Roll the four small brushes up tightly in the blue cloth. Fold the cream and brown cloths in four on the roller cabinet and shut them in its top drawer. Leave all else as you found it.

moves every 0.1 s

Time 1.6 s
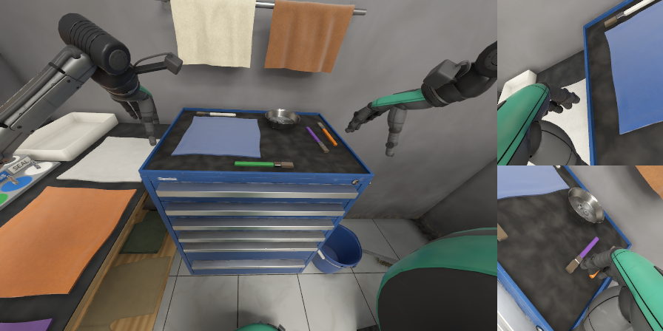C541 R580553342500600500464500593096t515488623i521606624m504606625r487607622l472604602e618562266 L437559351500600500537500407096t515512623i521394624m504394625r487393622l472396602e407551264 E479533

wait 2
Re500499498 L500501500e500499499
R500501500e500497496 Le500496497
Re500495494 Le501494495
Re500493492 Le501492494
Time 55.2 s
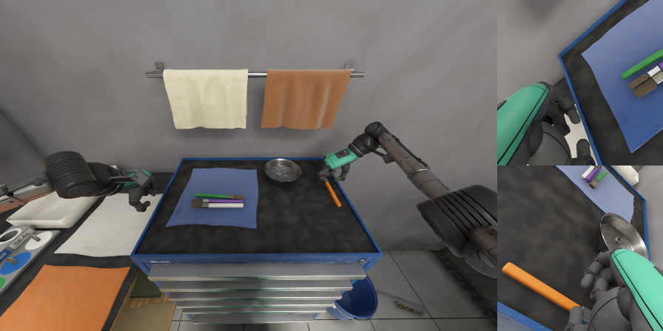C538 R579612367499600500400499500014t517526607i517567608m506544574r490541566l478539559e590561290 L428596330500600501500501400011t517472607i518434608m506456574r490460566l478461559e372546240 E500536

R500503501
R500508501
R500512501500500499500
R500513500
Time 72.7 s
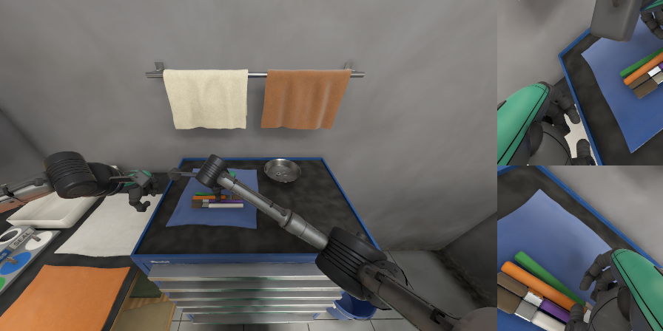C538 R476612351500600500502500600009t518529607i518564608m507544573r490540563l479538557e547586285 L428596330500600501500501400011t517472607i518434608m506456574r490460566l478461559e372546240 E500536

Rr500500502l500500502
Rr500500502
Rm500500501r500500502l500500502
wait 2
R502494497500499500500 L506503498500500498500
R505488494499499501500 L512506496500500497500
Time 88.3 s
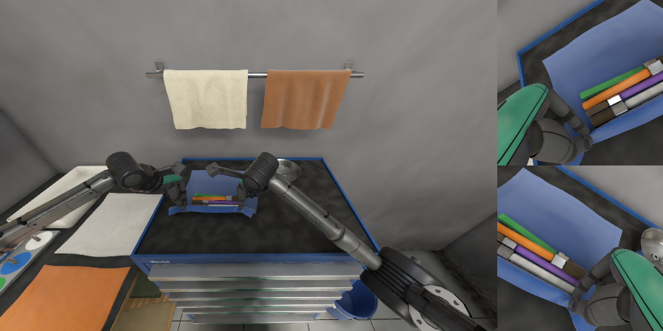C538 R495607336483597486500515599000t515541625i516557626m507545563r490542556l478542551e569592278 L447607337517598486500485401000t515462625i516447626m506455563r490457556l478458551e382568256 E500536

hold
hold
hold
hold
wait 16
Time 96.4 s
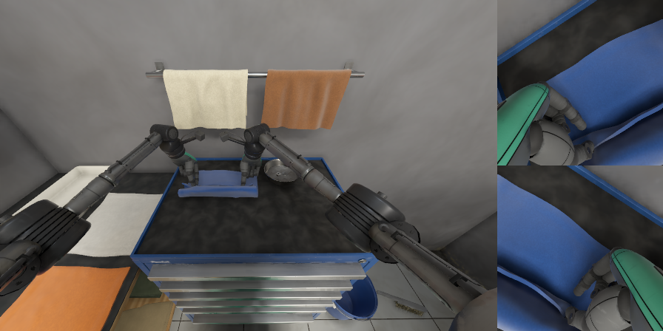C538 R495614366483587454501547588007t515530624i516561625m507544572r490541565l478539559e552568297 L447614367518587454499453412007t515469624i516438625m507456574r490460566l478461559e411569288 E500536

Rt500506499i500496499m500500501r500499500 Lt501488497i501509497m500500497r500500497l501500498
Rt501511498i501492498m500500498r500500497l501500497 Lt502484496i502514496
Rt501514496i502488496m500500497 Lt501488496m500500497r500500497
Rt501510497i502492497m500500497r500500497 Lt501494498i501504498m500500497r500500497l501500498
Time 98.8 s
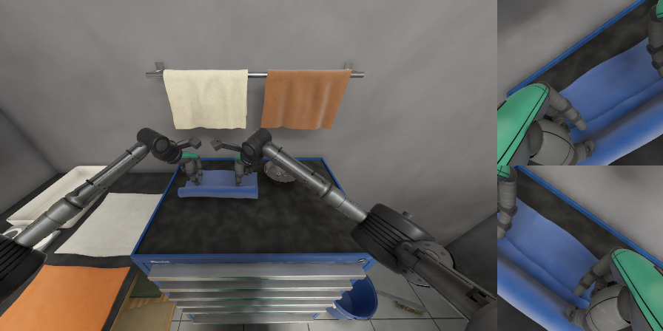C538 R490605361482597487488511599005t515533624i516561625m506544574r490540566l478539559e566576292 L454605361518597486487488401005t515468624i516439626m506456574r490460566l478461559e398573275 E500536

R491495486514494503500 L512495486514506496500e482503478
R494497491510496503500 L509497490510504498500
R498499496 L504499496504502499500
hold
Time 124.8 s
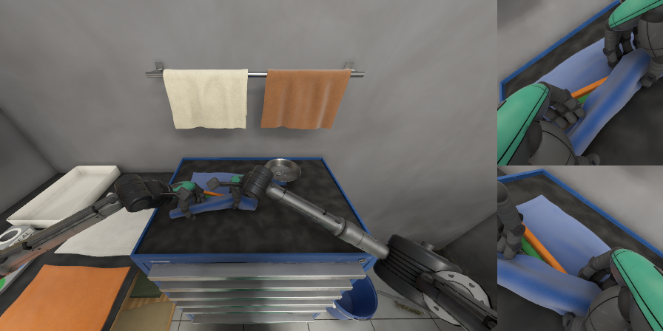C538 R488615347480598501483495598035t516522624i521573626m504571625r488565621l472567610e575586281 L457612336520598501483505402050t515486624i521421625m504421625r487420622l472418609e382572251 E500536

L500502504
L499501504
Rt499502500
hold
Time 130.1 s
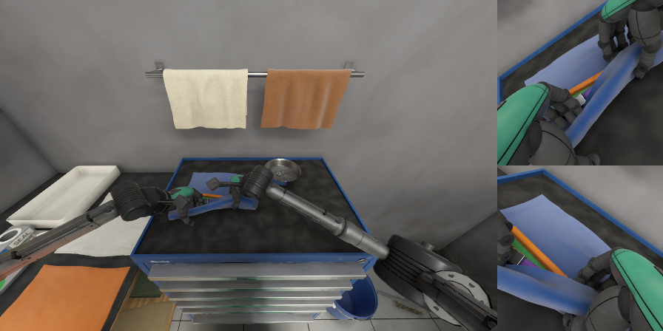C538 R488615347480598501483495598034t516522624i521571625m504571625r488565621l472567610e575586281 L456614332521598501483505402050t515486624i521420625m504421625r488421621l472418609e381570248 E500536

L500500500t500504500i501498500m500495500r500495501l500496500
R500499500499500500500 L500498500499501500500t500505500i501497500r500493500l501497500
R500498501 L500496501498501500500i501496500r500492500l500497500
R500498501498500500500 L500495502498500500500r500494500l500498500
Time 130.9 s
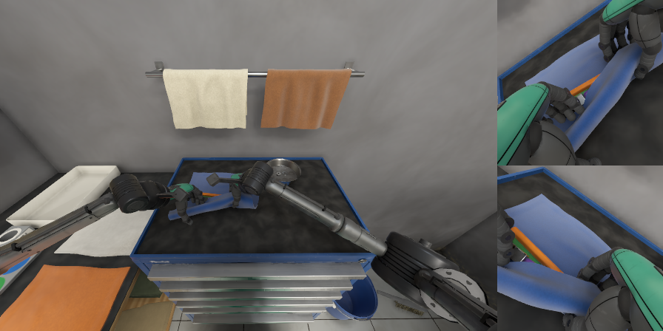C538 R488614347480598497483499599034t515522624i521571625m504571625r488565621l472567610e574586282 L456611333520598497482501402060t515491624i521415626m504416625r488412622l472413609e381570250 E500536

R502496502498500500500 L496496501497499502500r500503500
R504494503497500500500 L495498500497498502500
R504492503496500500500 L493498501497497503500
R505492503497500500500 L492499500496496503500
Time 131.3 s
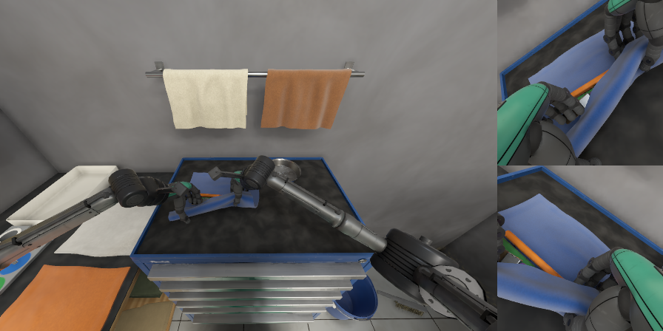C538 R489612348480598493483503598032t515523624i521570625m504571625r488565621l472567610e574584283 L454610333518598494485497401060t515491624i521416625m504416625r488415622l472413609e381570251 E500536

R504491503497500500500 L492499500496497503500
R505492503497500500500 L492500500497497503500
R506493503496500499500 L492499501497497504500
R509496503496502497500 L492499501496496504500
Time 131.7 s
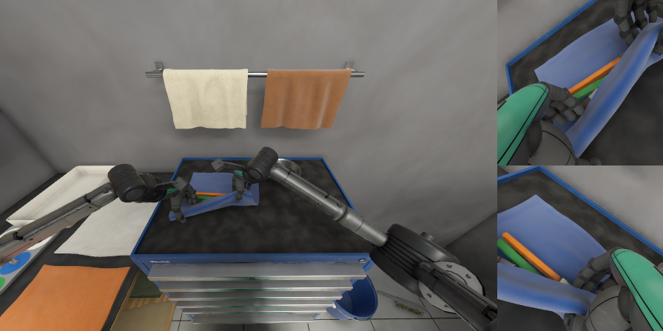C538 R491609349480597489483508598031t515524624i521570625m504571625r488565621l472567610e574583285 L450610333514599490490491401060t515491624i521416625m504416625r488415622l472413609e382569252 E500536

R510497503497504496500 L492499501496497504500
R511499501497506495500 L492500500497497503500
R513500501497507493500 L492500500497497503500
R513501501497507493500 L492500500497496503500
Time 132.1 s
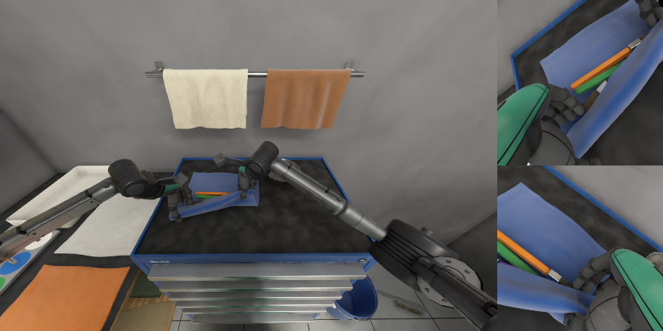C538 R496608350486598486491513599031t515524624i521570625m504571625r488565621l472567610e574581286 L447610333510598486495486401060t515491624i521416625m504416625r488415622l472413609e382569254 E500536

R512501501497506493500 L493500500497497503500
R511503500497505494500 L495501500498498503500
R508504500498504496500 L497502500498499502500
R505506499499502498500 L498504500499499501500
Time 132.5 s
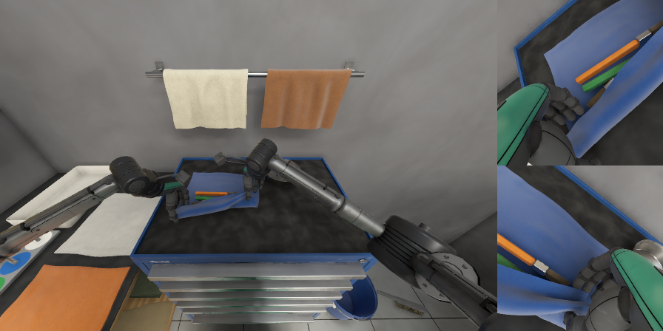C538 R501609350492598483500517599031t515524624i521570625m504571625r488565621l472567610e573580287 L445610333507598483499483402060t515491624i521416625m504416625r488415622l472413609e383570255 E500536

R502508498 L499505499
R500509498 L500506498
R500508498 L500505499
R500505499
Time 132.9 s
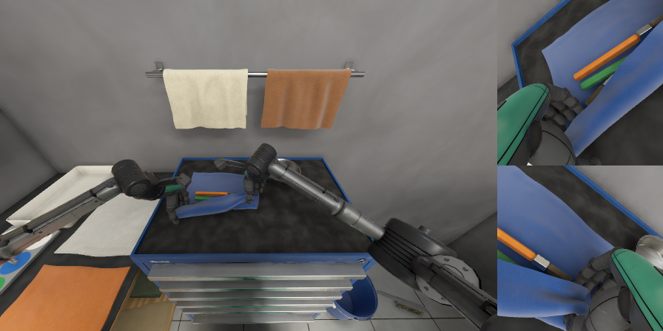C538 R501613349493598482500518598031t515524624i521570625m504571625r488565621l472567610e573581286 L444613332507598482500482402060t515491624i521416625m504416625r488415622l472413609e383570255 E500536

L500500500
hold
hold
hold
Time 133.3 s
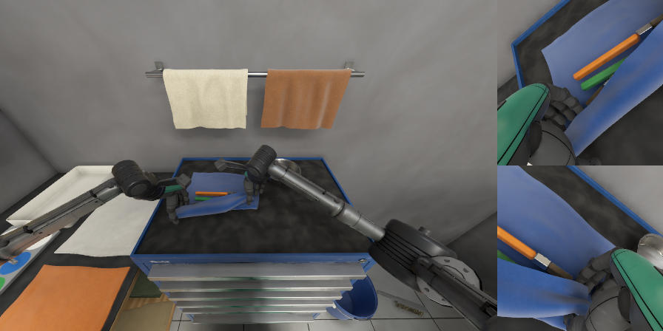C538 R501613349493598483500517598031t515524624i521570625m504571625r488565621l472567610e574581286 L444613332507598482500482402060t515491624i521416625m504416625r488415622l472413609e383570254 E500536

R500499500 Lt500498500i500501500m500501500r500501500l500501500
R500498500t500504499i500498500m500498500 L500500501501500500500t500495500i500505500m500505500r500505500l500505500
Rt501509499i500495500m500497500 L500499502t500495500
R500498500t501509498i500495499 L500499502501500500500t500495500i500505500m500505500r500505500l500504500
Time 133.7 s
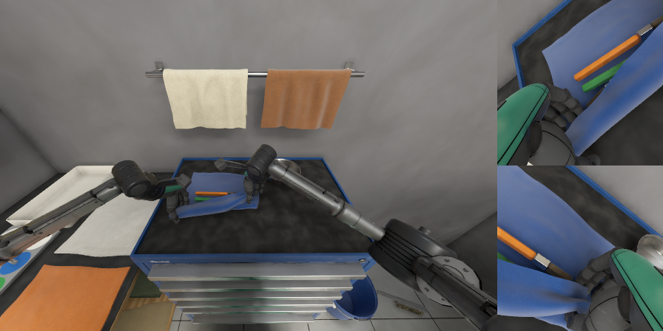C538 R501613349493598483500517598024t516529623i521566625m504569625r488565621l472567610e573581286 L444613333507598483500483401051t515486624i521420625m504420625r488419622l472418609e383570254 E500536

Rt500507499i500496499m500498500r500499500l500499500 L500499501502500500500t500496500i500505500m500505500r500505500l500504500
R501498500t500505499i500497499m500497500r500497500l500498500 L500499501t500496500i500505500m500505500r500505500l500504500
L500499501t500496500i500505500m500505500r500505500l500504500
R501498500t500503500i500498500l500498500 L500499502501500500500t500496500i500505500m500505500r500505500l500504500
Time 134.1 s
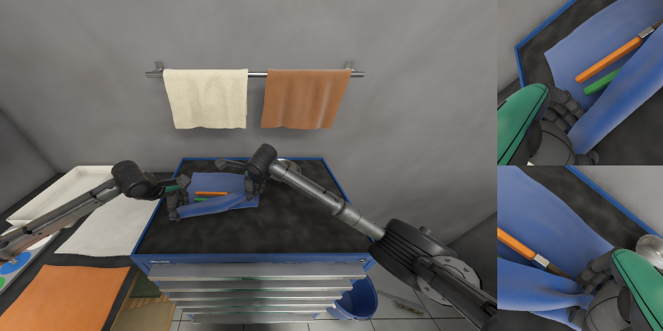C538 R501612349493598483500517598014t516535622i521563624m504566625r488562621l472565610e574581286 L444612334507599485500485401041t516482624i521426625m504426625r488425622l472423609e383570254 E500536

R500498500i500498500m500498500r500498500l500498500 Lt500496500i500505500m500505500r500505500l500505500
Rt500502500i500498500 L500499501501500500500t499496500i500505500m500505500r500505500l500505500
Rt500502500i500497500m500498500r500498500l500498500 L500498500t499496500i500505500m500505500r500505500l500505500
R500498499t500503500m500498500r500498500l500498500 L500498500501500500500t500496500i500505500m500505500r500505500l500505500
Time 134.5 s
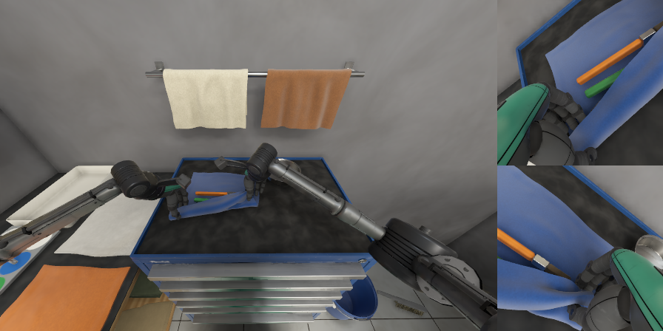C538 R501612349493598483500517598010t516537623i521560624m504564625r488560621l472562610e574581286 L444612334507599486500486401030t515477624i521432625m504432625r488431622l472429609e383570254 E500536

Ri500498500m500498500l500498500 L500498501t500496500i500505500m500505500r500505500l500505500
R501498500t500503500i500498500m500497500r500498500l501497500 L500498501501500500500t500496500i500505500m500505500r500505500l500505500
Rt500503499i500497500r500497500 Lt500496500i500505500m500505500r500505500l501506500
R501499500m500497500l500497500 L500498500501500500500t500496500i500505500m500505500r500505500l501506500
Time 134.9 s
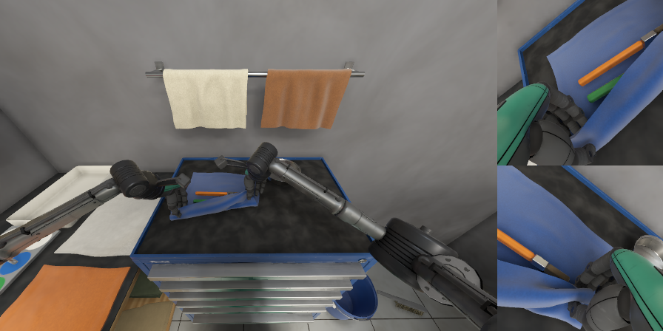C538 R502611349493598483500517598005t516539622i521558624m504561625r488557621l473559610e574581286 L444611334507599487500487401020t515473624i521438625m504439625r488437622l472436609e383570254 E500536

R500498500t500503499i500497499r500497500 L501498500t500495500i500505500m500505500r500505500l500506500
Rl500498500 L500498500501500500500t500495500i500505500m500505500r500505500l500505500
R500498500i500497499m500499499 L500498501t500495500i500505500m500505500r500505500l500505500
Rt500503499 L500498501501500500500t500495500i500505500m500505500r500505500l500506500
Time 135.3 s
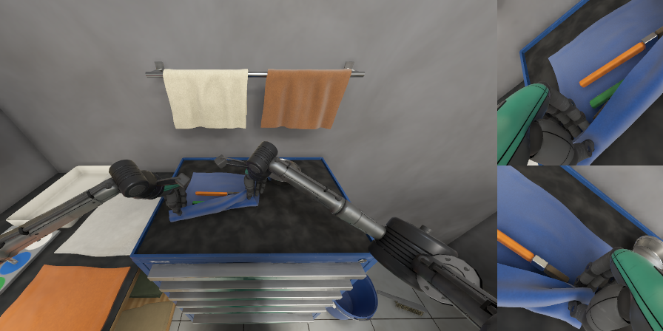C538 R502611349493598483500517598003t516540622i521557624m505559624r488555621l472557610e574580287 L444611335507599488500488401008t515467624i521444626m504445625r488443622l472442609e382569254 E500536

L501498501t500495500i500506500m500505500r500505500l500506500
R500499499 L500498500501500500500t500495500i500506500m500505500r500505500l500506500
Lt500495500i500506499m500505500r500505500l500506500
R500499500 Lt500494500i500506499m500505500r500506500
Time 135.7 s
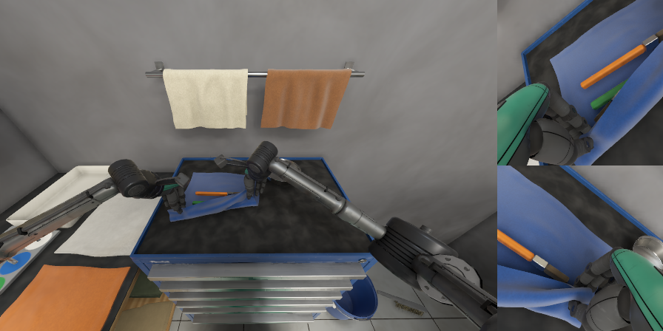C538 R501610349493598483500517598003t516540622i521557624m505559624r488555621l472557610e574580287 L444610335507599490500490401000t515464625i521449626m504450626r488450622l472450610e382569254 E500536

Lt500492499
Lt500492497i500505498m500502498
Lt501483494i499510496m500505497
Lt502476490i498515494m501507496
Lt502475490i498515494
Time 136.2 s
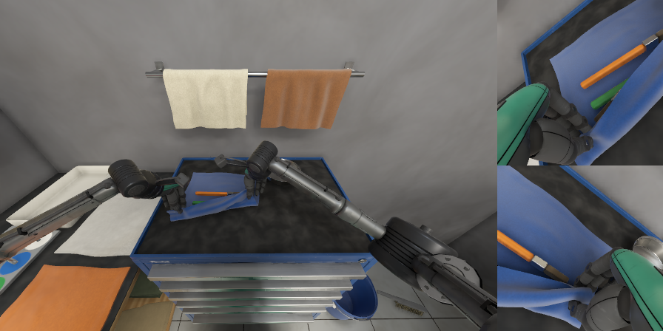C538 R502610349493598483500517598003t516540622i521557624m505559624r488555621l472557610e574580287 L444610335507599490500490401000t515463625i521450626m504452625r488453622l472451610e382569254 E500536

hold
hold
hold
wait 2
R501499500 L501498502
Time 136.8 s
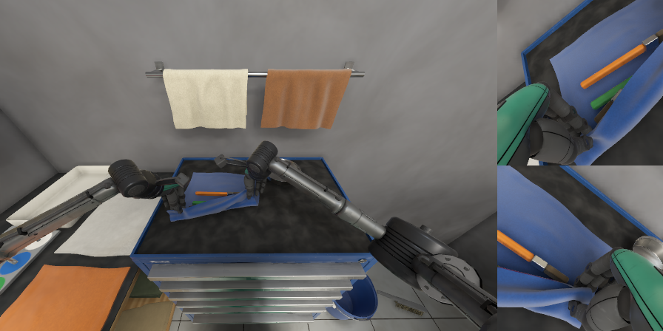C538 R502610349493598483500517598003t516540622i521557624m505559624r488555621l472557610e574580287 L444610335507599490500490401000t515463625i521451625m505452625r488453622l472451610e382569254 E500536

R501498500499500499500 L501497504499500500500
L501496505498500500500
R500499501499500500500 L500496505
R500499501499500500500 L500496505498500500500
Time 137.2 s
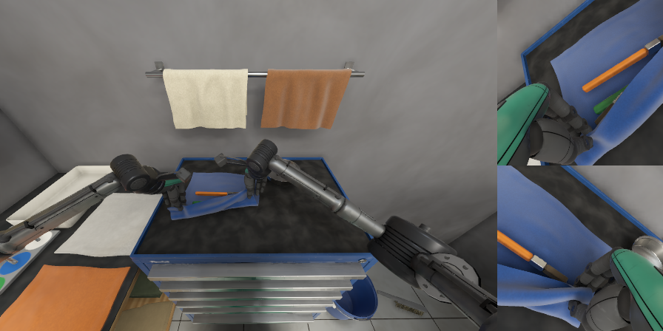C538 R502610349493598481500519598003t516540622i521557624m505559624r488555621l472557610e573580287 L444609337507599487500487401000t515463625i521451625m505452625r488453622l472451610e383570256 E500536

R500498500498500500500 L500495505
R500498500 L500495506499500500500
R500498501499500500500 L500496505499500500500
R500498501499500500500 L501496505498500500500
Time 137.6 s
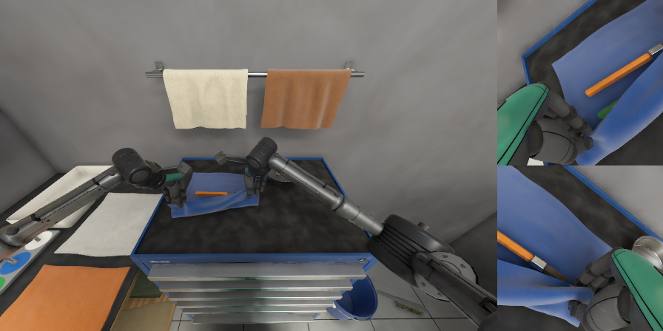C538 R502609349493598479500521598003t516540622i521557624m505559624r488555621l472557610e573579288 L445607339507599486500486401000t515463625i521451625m505452625r488453622l472451610e385571258 E500536

L501496505
R501499500498500500500 L500496505498500500500
R501498500 L500496505
R500498501 L500497506498500500500
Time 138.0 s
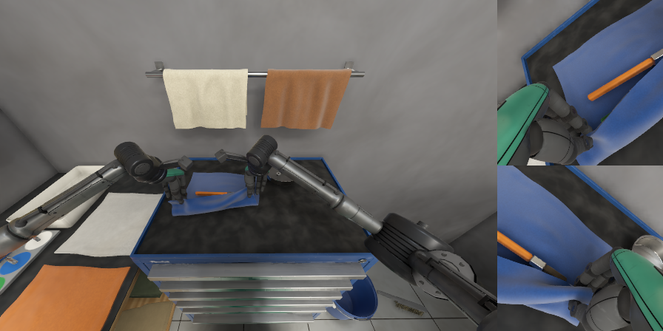C538 R502609349493597477500523597003t516540622i521557624m505559624r488555621l472557610e572579288 L445606341507598483500483401000t515463625i521451625m505452625r488453622l472451610e386571261 E500536

R500498501499500500500 L500498506
R500499501498500500500 L500499506498500500500
L500499506
R500500500499500500500 L501500506498500500500
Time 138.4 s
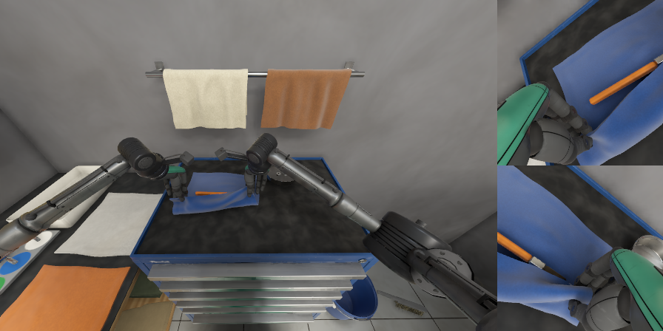C538 R502608349493597476500525597003t516540622i521557624m505559624r488555621l472557610e571578289 L445605343507598481499481402000t515462625i521451625m505452625r488453622l472451610e388572263 E500536

R500500500499500500500 L500499507498499500500
R500500501498500500500 L500499507498500500500
L500499507498500500500
R500500501499500500500 L500500506
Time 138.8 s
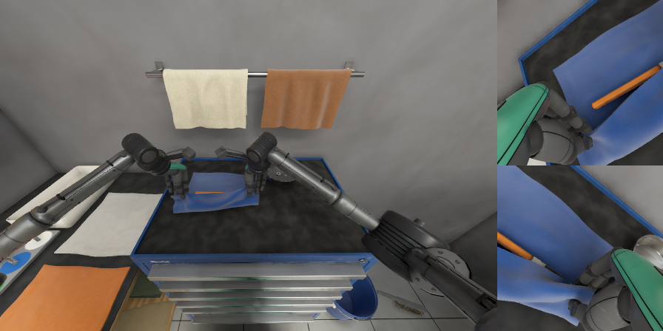C538 R502608350493596474500527596003t516540622i521557624m505559624r488555621l472557610e571578289 L445605346507597477500477403000t515462625i521451625m505452625r488453622l472451610e391572267 E500536

R500500501499500500500 L501500506498500500500
L501500506498500500500
R500499500499500500500 L500499506498500500500
R500500501498500500500 L500499506
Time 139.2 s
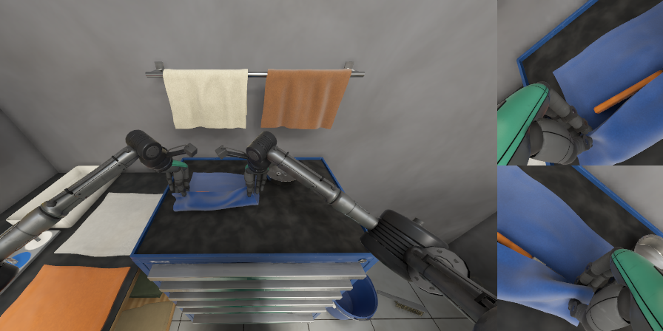C538 R502608350493596472500528596003t516540622i521557624m505559624r488555621l472557610e570578289 L445605348507597475500475403000t515462625i521451625m505452625r488453622l472451610e393572269 E500536

L500499506498500500500
L500500507
R500499500499500500500 L500499507498500500500
R500500501498500500500 L501499506498500500500
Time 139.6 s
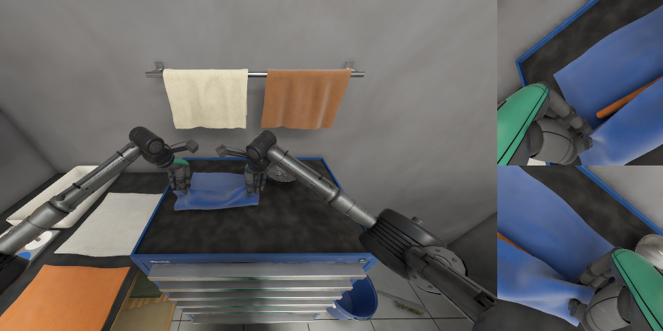C538 R502608350493595470500530595003t516540622i521557624m505559624r488555621l472557610e570578290 L445605351507596472500472404000t515462625i521451625m505452625r488453622l472451610e395572272 E500536

L500499506498500500500
R500500501499500500500 L500500507498500500500
R501499501499500500500 L500500506
R501500501498500500500 L501501506499500500500
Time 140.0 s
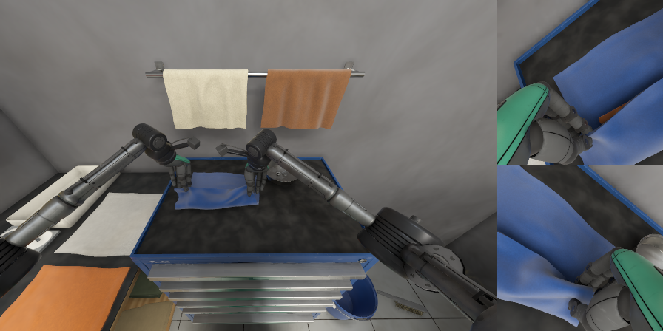C538 R502609351493595468500532595003t516540622i521557624m505559624r488555621l472557610e569577290 L445605353507595470499470405000t515462625i521451625m505452625r488453622l472451610e397572275 E500536

R500500500 L500501505498500501500
R499500500499500500500 L500501505
R500500501499500500500 L500502505499500500500
L500502505499500500500
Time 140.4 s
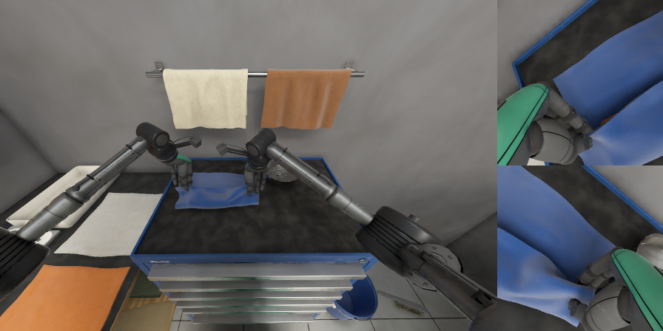C538 R502609351493594466500534594003t516540622i521557624m505559624r488555621l472557610e568577291 L445606356507594468500468405000t515462625i521451625m505452625r488453622l472451610e399572277 E500536

R500500501498500500500 L500502505498500500500
L500502505
L500502505499499500500
R501499500499500500500 L500502505499500500500
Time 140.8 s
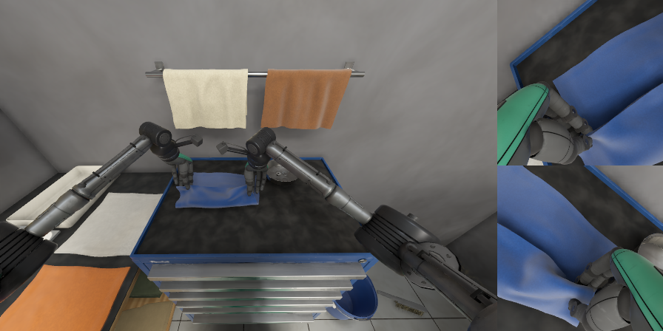C538 R502609351493593465500535594003t516540622i521557624m505559624r488555621l472557610e568576291 L445607358507594466500466406000t515462625i521451625m505452625r488453622l472451610e401572278 E500536

R501499501 L500502505498500500500
R500500501498500500500 L501503505498500500500
L501502505
R500500501 L500502505499500500500
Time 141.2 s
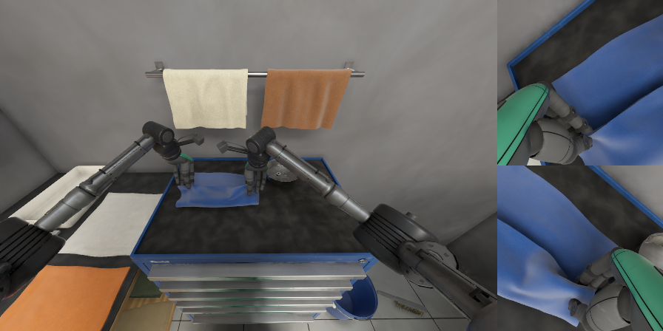C538 R502609351493593463500537593002t516540622i521557624m505559624r488555621l472557610e567576291 L445608360507593463500463407000t515462625i521451625m505452625r488453622l472451610e403571280 E500536

R500499501499500499500 L500502505499500500500
R500499501498500499500 L501502505498500500500
R500500500498500500500 L500502505
L500502505498500500500
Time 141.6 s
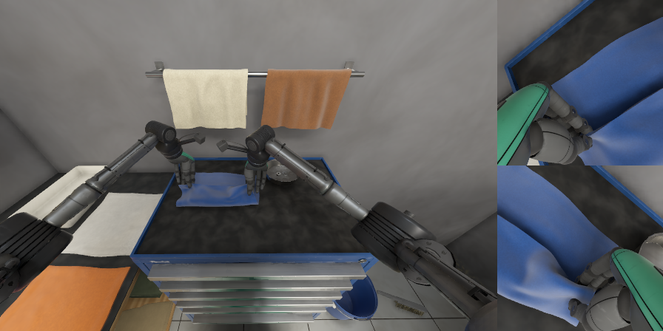C538 R502609351494592461500539592002t516540622i521557624m505559624r488555621l472557610e566575292 L445609362507592461500461408000t515462625i521451625m505452625r488453622l472451610e405571282 E500536

R500500501499500500500 L500502505
R500500501499500500500 L501502505499500500500
R500500501498500500500 L500503505499500500500
L500503505498500500500
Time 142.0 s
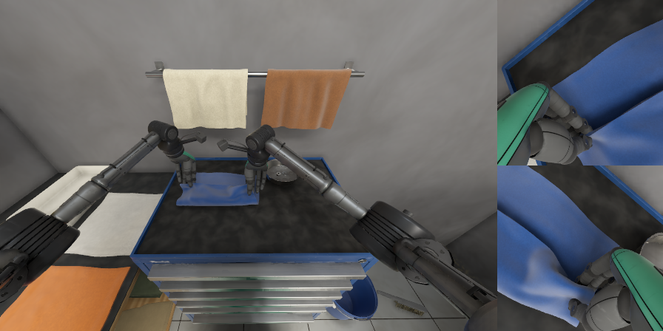C538 R502609352494591459500541591002t516540622i521557624m505559624r488555621l472557610e565575292 L445610364507591459500459409000t515462625i521451625m505452625r488453622l472451610e407570284 E500536

R500499501499500500500 L500502505
hold
L500500501
R500500499
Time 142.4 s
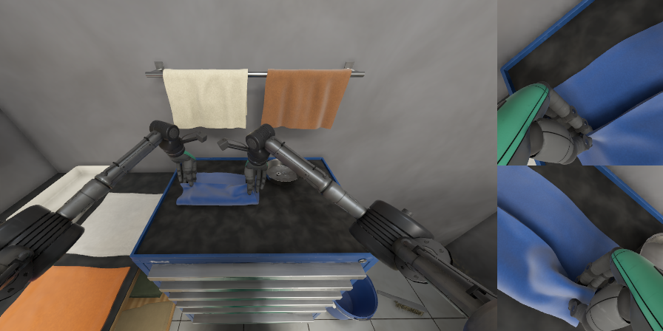C538 R502609352493591458500542591002t516540622i521557624m505559624r488555621l472557610e565575292 L445610365507591458500458409000t515462625i521451625m505452625r488453622l472451610e409570286 E500536

hold
hold
hold
R500500502t499498501i500502501m499504501r499504502l499504501 L500500500
R500499505t499478505i500521505m499521505r499519505l497519502 L500501500
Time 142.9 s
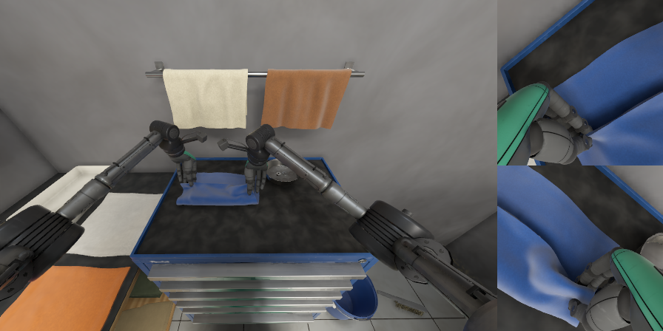C538 R502609352494591458500542591003t516540622i521557624m504559624r488556622l472558610e565575292 L445610365507591458500458409000t515462625i521451625m505452625r488453622l472451610e409570286 E500536

R500499506t499458503i500537503m500537503r499543502l498536498
R500499506t500454499i500538499m500539500r500545498l498539493 L500501500
R500499506499501500500t500468496i500529495l502523494
R500498506t500484496m500514497r501514497l503511495 L500501500499500500500
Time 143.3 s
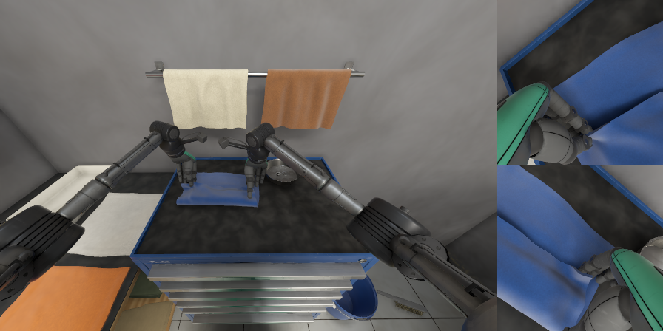C538 R502609355493590458500542591090t515494624i521598626m504601627r487603623l470598606e563573293 L445611365507591458500458409000t515462625i521451625m505452625r488453622l472451610e409570286 E500536

R500498507500500500500l502506496
R500498507501500500500t500497500 L500501500
R500497507502500500500i500501500m500501500
R500496507503500500500 L500501500
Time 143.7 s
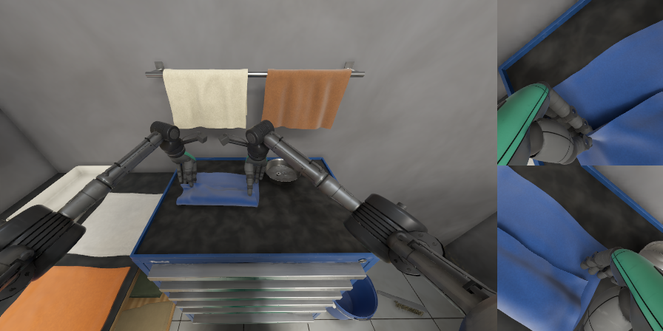C538 R502608357493591458501542591096t515487623i521606624m504606625r488607622l472601604e562572294 L445611365507590457500457410000t515462625i521451625m505452625r488453622l472451610e409570286 E500536

R500495508503500500500
R499495507503500500500 L500501500
R498493504505500500500e504496502 L500501500
R496491501507500500500 L500501500
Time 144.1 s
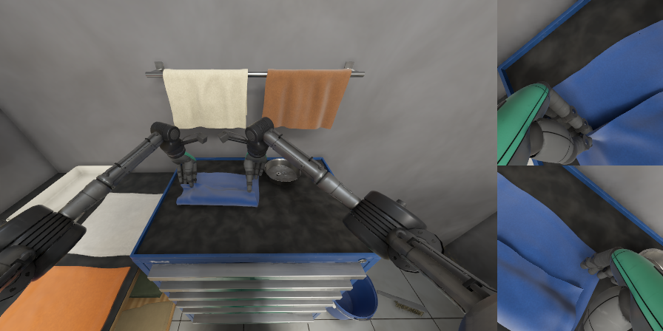C538 R501606360493593463501537593096t515487623i521606624m504607625r488607622l472601604e562571295 L445612365507590458500457410000t515462625i521451625m505452625r488453622l472451610e409570286 E500536

R495489498508500500500
R493489496508500501500 L500500500
R492492493508499502500 L500501500
R490495492508497504500
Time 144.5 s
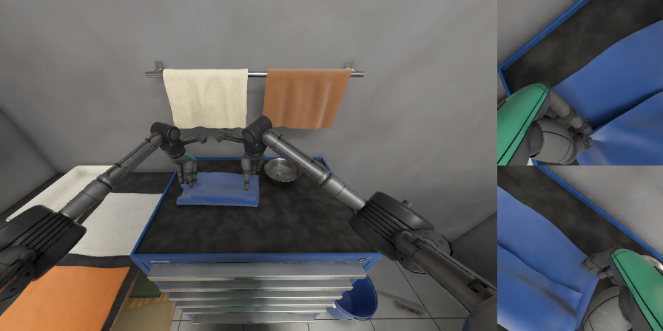C538 R499602360492596474500526597096t515487623i521606624m504607625r488607622l472601604e565571294 L445612365507590458500457410000t515462625i521451625m505452625r488453622l472451610e410570286 E500536

R487499490509495505500 L500501499
R486501490509494506500 L500501500
R486503489509494506500 L500501500
R486503489510494507500
